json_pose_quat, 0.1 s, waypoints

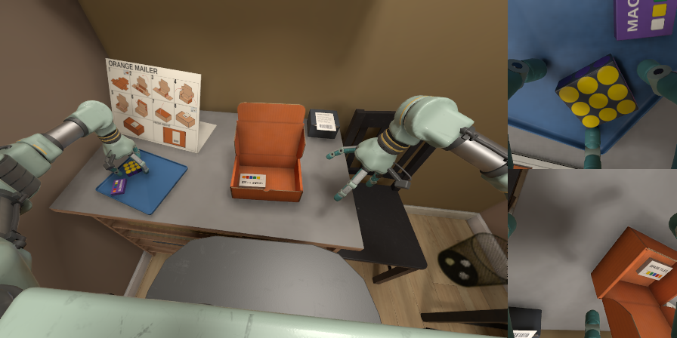R 457 -235 139, 3 28 -96, -3 96 28, 142, tips 0 -82 147, 71 41 147, -71 41 146. L 531 507 18, 0 -1 -100, -66 75 0, 92, tips 0 54 146, 47 -27 146, -47 -27 146. Base. Head 5 52. Camera 100 7 613, 61 5 -79, 9 -100 0
{"right": {"position": [0.457, -0.235, 0.139], "rotation": [0.017, -0.013, 0.990, 0.141], "gripper": 0.142, "thumb": [0.000, -0.082, 0.147], "index": [0.071, 0.041, 0.147], "middle": [-0.071, 0.041, 0.146]}, "left": {"position": [0.531, 0.507, 0.018], "rotation": [0.001, 0.351, -0.937, 0.003], "gripper": 0.092, "thumb": [0.000, 0.054, 0.146], "index": [0.047, -0.027, 0.146], "middle": [-0.047, -0.027, 0.146]}, "base": [0.000, 0.000, 0.000], "head": [0.088, 0.908]}

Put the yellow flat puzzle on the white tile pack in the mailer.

{"right": {"position": [0.458, -0.235, 0.139], "rotation": [0.018, -0.009, 0.990, 0.141], "thumb": [0.000, -0.082, 0.146], "middle": [-0.071, 0.041, 0.147]}, "left": {"position": [0.532, 0.507, 0.018], "rotation": [0.002, 0.351, -0.936, 0.003], "gripper": 0.082, "thumb": [0.000, 0.046, 0.146], "index": [0.039, -0.022, 0.146], "middle": [-0.039, -0.023, 0.146]}, "head": [0.090, 0.907]}
